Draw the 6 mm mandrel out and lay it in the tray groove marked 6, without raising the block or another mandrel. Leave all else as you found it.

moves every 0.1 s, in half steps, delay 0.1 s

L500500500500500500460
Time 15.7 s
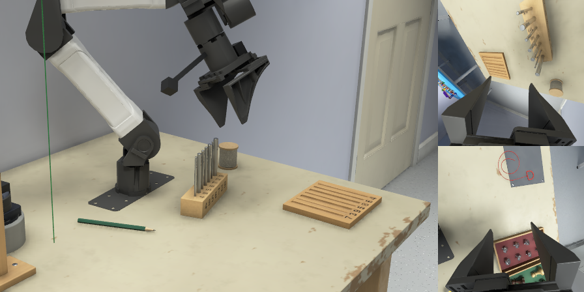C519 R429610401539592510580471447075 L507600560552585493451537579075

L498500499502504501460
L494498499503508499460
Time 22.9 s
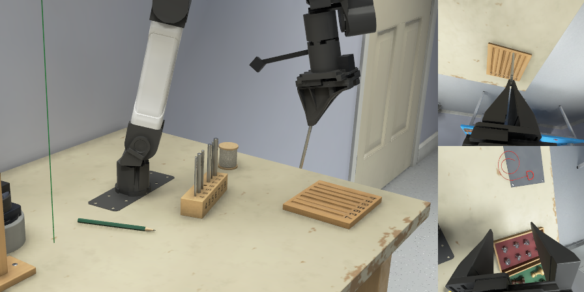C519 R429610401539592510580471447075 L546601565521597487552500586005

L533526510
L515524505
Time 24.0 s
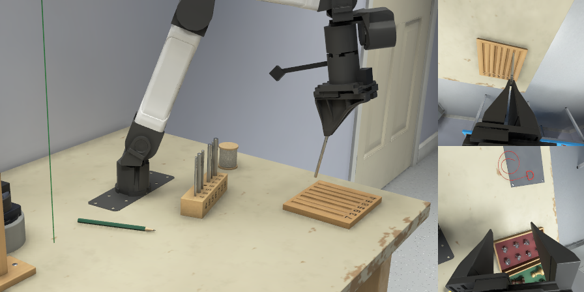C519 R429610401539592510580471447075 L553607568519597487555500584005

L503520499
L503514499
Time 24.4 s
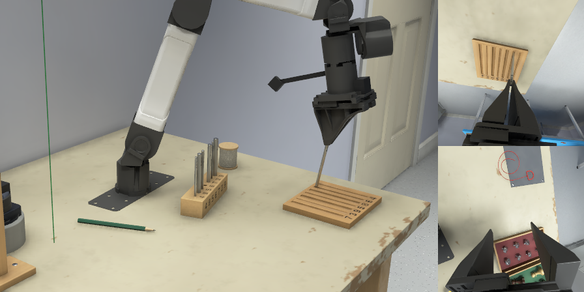C519 R429610401539592510580471447075 L553612567521597487556499583005

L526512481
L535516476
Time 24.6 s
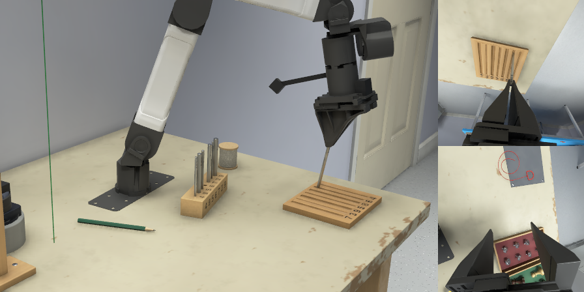C519 R429610401539592510580471447075 L554612566521597487555499583005

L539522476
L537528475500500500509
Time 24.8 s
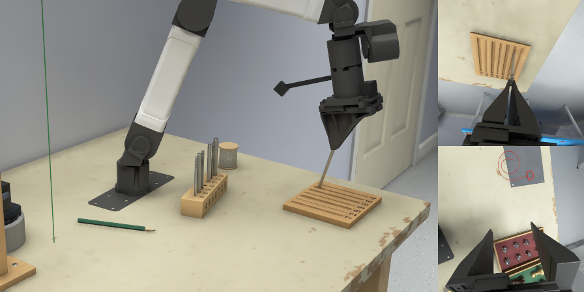C519 R429610401539592510580471447075 L557613564522597487555499584006

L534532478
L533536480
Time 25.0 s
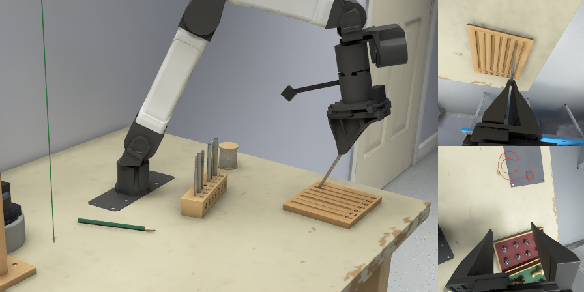C519 R429610401539592510580471447075 L560614562522597487555499584006

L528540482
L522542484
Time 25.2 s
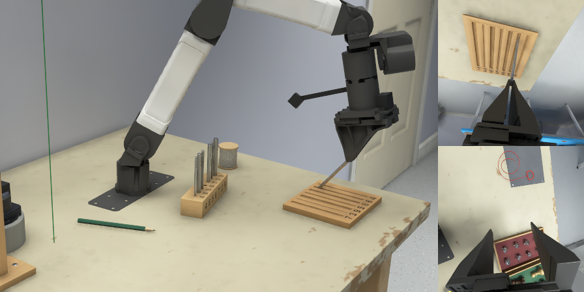C519 R430610401539592510580471447075 L564617560522597487555499583006

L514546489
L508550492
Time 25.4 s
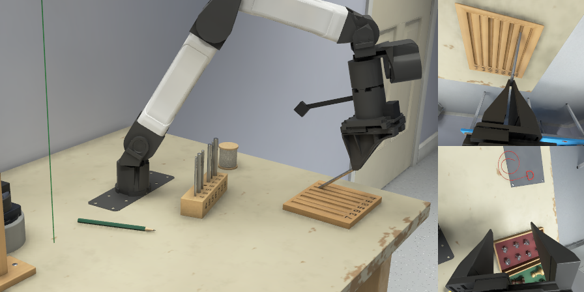C519 R429610401539592510580471447075 L566621558523596487555499583006

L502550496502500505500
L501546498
